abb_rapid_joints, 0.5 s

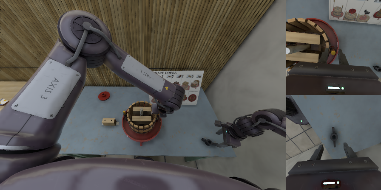R joints 100 93 -125 113 -67 -10 -145, 324 -432 121, 0 0 -100, 96 -29 0, 66. L joints 114 -10 -122 100 -58 1 -155, 427 -68 198, 30 4 -95, 11 -99 0, 31. Torso joints 808. Base. Camera 130 4 733, 62 7 -78, 10 -99 0
T_ROB_R: MoveAbsJ [100.4,92.6,-125.2,113.1,-66.9,-9.9,-144.8], vmax, fine, tool0;
T_ROB_R: g_MoveTo 65.9;
T_ROB_L: MoveAbsJ [114.0,-10.0,-122.4,100.3,-57.8,1.3,-155.5], vmax, fine, tool0;
T_ROB_L: g_MoveTo 30.6;
Set_torso [808.2];
Set_base [0.0,0.0,0.0];

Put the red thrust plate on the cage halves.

T_ROB_R: MoveAbsJ [100.4,92.5,-125.2,113.0,-66.9,-9.9,-144.8], vmax, fine, tool0;
T_ROB_L: MoveAbsJ [116.2,-7.1,-119.2,98.0,-62.7,8.8,-150.3], vmax, fine, tool0;
